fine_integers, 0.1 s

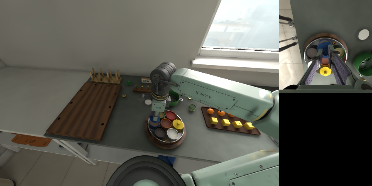R 534 -26 107, 0 0 -100, 100 1 0, 14. Base. Camera 237 12 552, 70 10 -70, 14 -99 0
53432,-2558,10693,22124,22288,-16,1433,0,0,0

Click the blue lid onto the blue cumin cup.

53406,-2712,9691,22125,22286,-20,10,3,-15,0
